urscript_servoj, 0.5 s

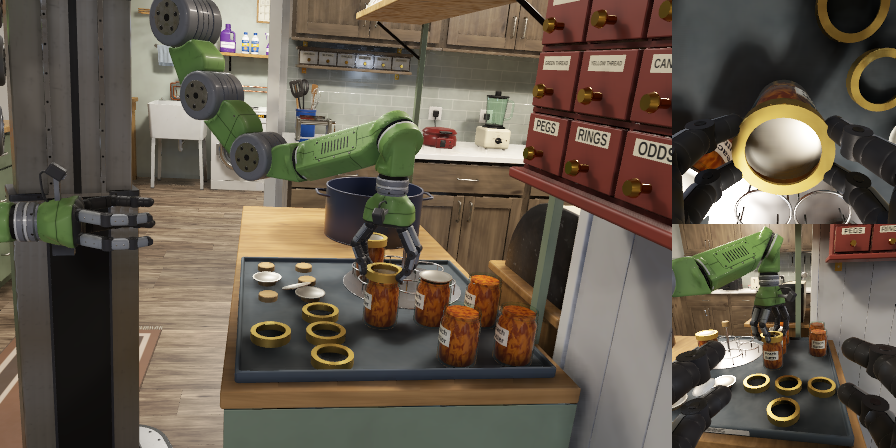R joints 6 -48 79 46 122 -94 16, 442 34 231, 31 95 0, 95 -31 0, 81, tips 18 -48 147, 18 48 146, -18 48 146, -18 -49 147. L joints 27 28 11 73 123 143 131, 535 458 120, 0 0 -100, -83 -56 0, 54, tips 19 35 146, 18 -36 146, -18 -36 146, -18 35 146. Torso joints 815. Base. Camera 1320 -202 485, -79 55 -27, 55 83 7
servoj([0.1084, -0.8325, 1.3809, 0.8111, 2.1323, -1.6479, 0.2783]) # right
rq_move(92) # right
set_thumb([0.018, -0.048, 0.147]) # right
set_index([0.018, 0.048, 0.146]) # right
set_middle([-0.018, 0.048, 0.146]) # right
set_ring([-0.018, -0.049, 0.147]) # right
servoj([0.4758, 0.4856, 0.1864, 1.2659, 2.1414, 2.4930, 2.2788]) # left
rq_move(145) # left
set_thumb([0.019, 0.035, 0.146]) # left
set_index([0.018, -0.036, 0.146]) # left
set_middle([-0.018, -0.036, 0.146]) # left
set_ring([-0.018, 0.035, 0.146]) # left
set_torso([0.815])
set_base([0.000, 0.000, 0.0000])

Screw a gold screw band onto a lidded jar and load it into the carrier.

servoj([0.1060, -0.8307, 1.3808, 0.8110, 2.1294, -1.6428, 0.2758]) # right
rq_move(91) # right
servoj([0.4772, 0.4916, 0.1653, 1.2612, 2.1714, 2.4537, 2.3069]) # left
rq_move(175) # left
set_thumb([0.018, 0.009, 0.138]) # left
set_index([0.020, 0.002, 0.133]) # left
set_middle([-0.016, 0.002, 0.133]) # left
set_ring([-0.016, -0.002, 0.133]) # left
set_base([0.000, 0.000, 0.0002])
